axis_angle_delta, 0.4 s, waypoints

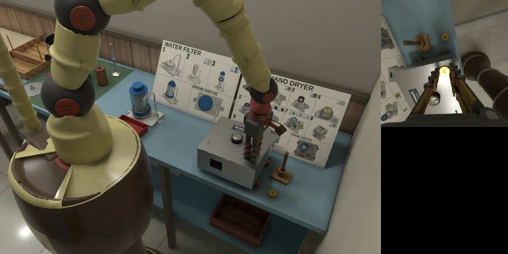R 473 -311 150, 2 0 -100, -100 0 -2, 26. Base. Camera -236 -666 969, 55 50 -67, 66 -75 -2

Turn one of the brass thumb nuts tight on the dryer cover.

position: -0.2 0.0 0.0; rotation: 0.02 0.00 -1.00 50.0; gripper: 1.7
base: 0.0 0.0 0.0
